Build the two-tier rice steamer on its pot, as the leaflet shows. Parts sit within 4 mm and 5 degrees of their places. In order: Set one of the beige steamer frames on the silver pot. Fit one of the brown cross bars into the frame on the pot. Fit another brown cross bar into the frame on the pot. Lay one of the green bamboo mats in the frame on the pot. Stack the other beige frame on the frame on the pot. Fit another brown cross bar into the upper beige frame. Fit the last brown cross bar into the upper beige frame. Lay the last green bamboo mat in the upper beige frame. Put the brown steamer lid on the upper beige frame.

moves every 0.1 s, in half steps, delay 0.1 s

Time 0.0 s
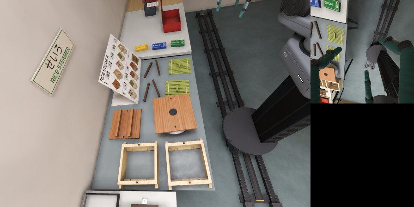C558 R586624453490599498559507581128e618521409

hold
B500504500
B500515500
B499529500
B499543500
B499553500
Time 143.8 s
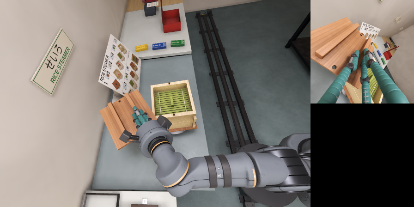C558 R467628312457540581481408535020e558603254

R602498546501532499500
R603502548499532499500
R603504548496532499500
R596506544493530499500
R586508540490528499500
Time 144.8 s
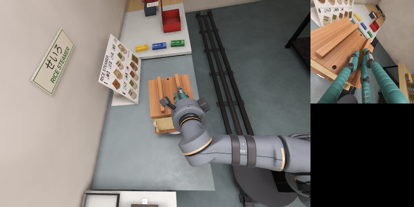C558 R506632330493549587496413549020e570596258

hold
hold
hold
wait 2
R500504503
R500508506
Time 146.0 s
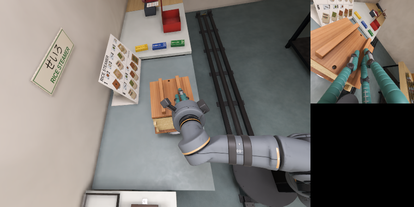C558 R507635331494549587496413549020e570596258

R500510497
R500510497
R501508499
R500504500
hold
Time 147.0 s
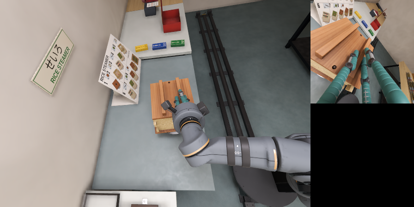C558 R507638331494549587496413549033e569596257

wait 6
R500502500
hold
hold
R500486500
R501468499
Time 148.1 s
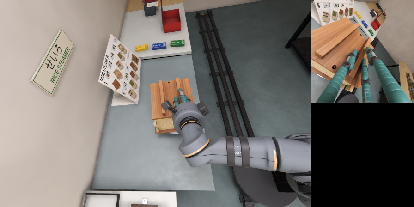C558 R507637331494549587496413549035e570596258

R503448491
R502436480
R502432463
R503438448
R501454443
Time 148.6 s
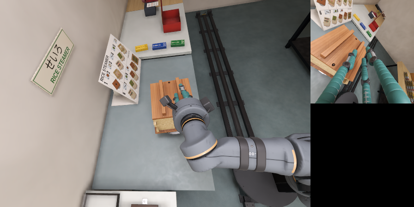C558 R507621324493549587496413549035e570595255

R501470452
R502486469
R501494484
R500498494
hold
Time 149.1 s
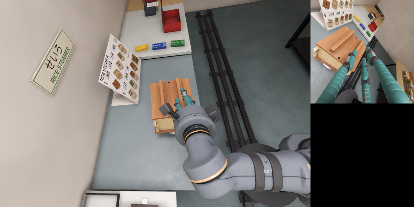C558 R508617316493549587496413549035e570596251

R500500500
hold
hold
hold
hold
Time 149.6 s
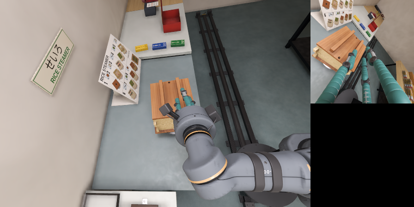C558 R508617316493549587496413549035e570596251

hold
hold
hold
hold
hold
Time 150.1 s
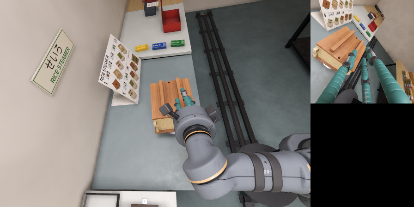C558 R508617316493549587496413549035e570596251

done
